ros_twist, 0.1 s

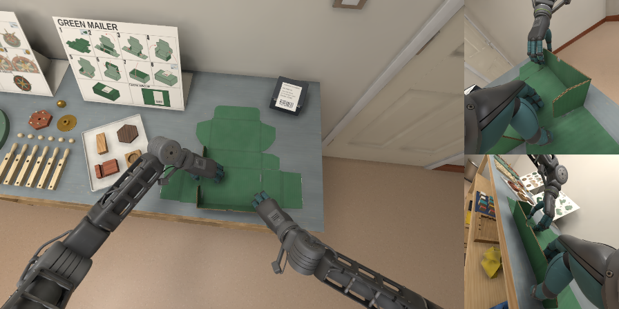R 316 -103 850, 28 -1 -96, 76 61 21, 52, tips 15 14 124, 21 80 125, 4 80 126, -13 81 121. L 425 91 838, -4 3 -100, 7 100 2, 53, tips 15 -13 125, 20 -82 126, 4 -80 125, -12 -81 122. Base. Head 0 69. Camera 216 1 1617, 36 0 -93, 0 -100 0

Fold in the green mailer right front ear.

right_twist: {linear: {x: 0.029, y: -0.033, z: 0.011}, angular: {x: -0.17, y: 0.53, z: 0.88}}
right_gripper: {position: 0.052}
right_thumb: {thumb_x: 0.000, thumb_y: 0.000, thumb_z: 0.000}
right_index: {index_x: 0.000, index_y: 0.000, index_z: 0.000}
right_middle: {middle_x: 0.000, middle_y: 0.000, middle_z: 0.000}
right_ring: {ring_x: 0.000, ring_y: 0.000, ring_z: 0.000}
left_twist: {linear: {x: 0.000, y: 0.000, z: 0.000}, angular: {x: 0.00, y: 0.00, z: 0.00}}
left_gripper: {position: 0.059}
left_thumb: {thumb_x: 0.000, thumb_y: 0.000, thumb_z: 0.000}
left_index: {index_x: 0.000, index_y: 0.000, index_z: 0.000}
left_middle: {middle_x: 0.000, middle_y: 0.000, middle_z: 0.000}
left_ring: {ring_x: 0.000, ring_y: 0.000, ring_z: 0.000}
cmd_vel: {linear: {x: 0.000, y: 0.000}, angular: {z: 0.00}}
head: {pan: 0.00, tilt: 0.00}
